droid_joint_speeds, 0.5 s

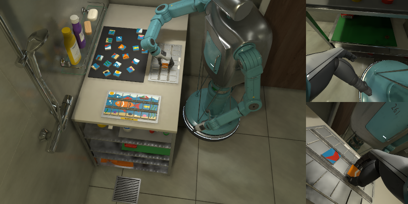R joints 68 30 -71 92 100 -97 -95, 390 -117 829, 0 0 -100, -91 42 0, 36, tips 16 21 124, 21 72 125, 4 72 125. L joints -8 18 -16 68 52 -37 1, 213 190 472, -42 -51 -75, -87 -3 50, 96, tips 15 12 123, 21 -106 124, 4 -106 125. Torso joints 261. Base. Camera 816 984 2219, -16 -52 -84, -95 30 0

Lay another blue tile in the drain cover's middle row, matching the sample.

[0.00, 0.00, 0.00, 0.00, 0.00, 0.00, 0.00, 0.59, -0.003, -0.023, 0.005, 0.001, 0.015, 0.002, 0.000, 0.009, 0.000, 0.00, 0.00, 0.00, 0.00, 0.00, 0.00, 0.00, 0.00, 0.000, 0.000, 0.000, 0.000, 0.000, 0.000, 0.000, 0.000, 0.000, 0.000, 0.000, 0.000, 0.000]
